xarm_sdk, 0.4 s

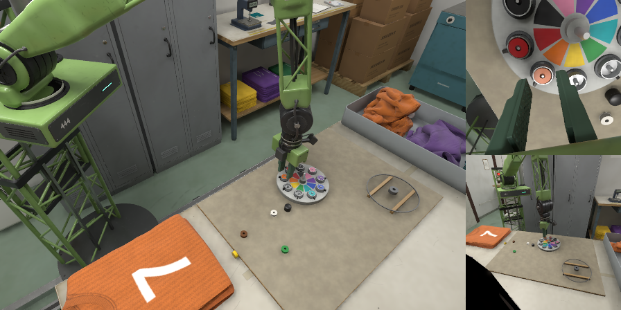R 793 109 51, 0 0 -100, 76 -65 0, 30. Base. Camera 779 -555 741, -18 71 -68, 97 24 -1
arm.set_servo_cartesian([793.4, 108.9, 51.1, 179.9, 0.0, 49.6])
arm.set_gripper_position(241)
base.move(0.0, 0.0, 0.0)

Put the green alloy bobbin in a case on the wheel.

arm.set_servo_cartesian([799.9, 54.4, 60.6, 180.0, 0.1, 49.6])
arm.set_gripper_position(266)
